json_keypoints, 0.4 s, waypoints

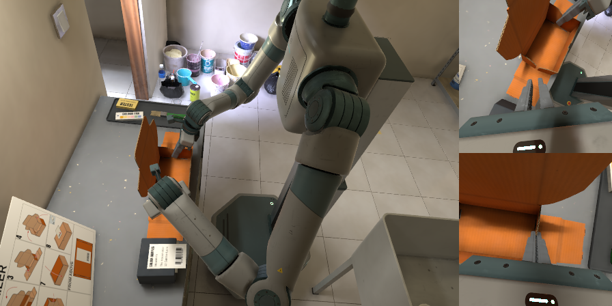R 464 -76 28, 34 0 -94, 0 -100 0, 2. L 454 214 116, 5 -40 -92, -81 -55 19, 15. Base. Camera 363 722 1012, -10 -64 -76, -99 1 12
{"right": {"points": [423.0, -76.2, 141.1, 463.8, -65.3, 28.3, 463.8, -87.4, 28.3]}, "left": {"points": [447.8, 261.7, 226.4, 439.5, 204.3, 119.8, 468.2, 223.9, 113.0]}, "base": [0.0, 0.0, 0.000]}

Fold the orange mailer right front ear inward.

{"right": {"points": [423.1, -88.0, 140.0, 463.7, -69.2, 28.2, 463.7, -89.2, 26.7]}, "left": {"points": [439.8, 311.9, 234.4, 447.9, 245.5, 134.2, 456.6, 262.0, 126.1]}, "base": [-0.1, 0.1, 0.000]}
